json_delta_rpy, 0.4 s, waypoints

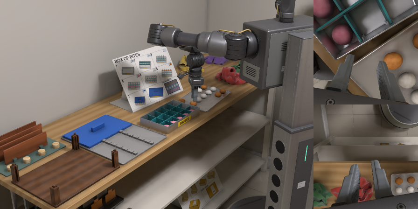R 381 -280 317, 1 0 -100, -62 78 0, 20. L 398 253 76, 0 0 -100, 94 -33 0, 37. Camera -1438 1388 991, 82 -41 -41, -45 -89 -1

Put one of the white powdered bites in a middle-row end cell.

{"right": {"position": {"x": 0.2, "y": 0.4, "z": 0.5}}, "left": {"position": {"x": 81.9, "y": -78.0, "z": -16.2}, "rotation": {"roll": -0.2, "pitch": -0.3, "yaw": 0.0}}}
